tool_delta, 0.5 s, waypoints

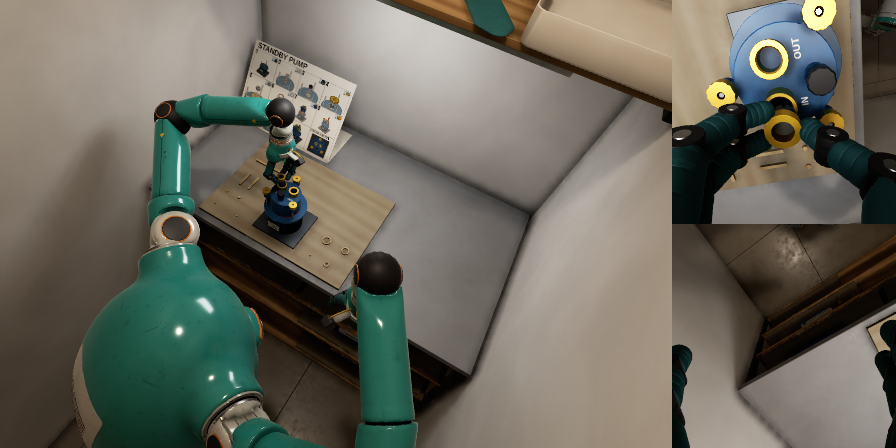R 123 786 296, 0 100 0, -49 0 87, 126, tips 0 -75 146, 12 74 147, -12 74 147. L -62 924 801, 0 100 0, -71 0 -71, 16, tips 0 18 145, 12 -14 147, -12 -15 147. Base. Camera 1145, 9 82 57, 99 -11 0

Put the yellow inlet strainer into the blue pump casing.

R500500500 L501496514500500500485t500487495i500510496m500511496 B500500500
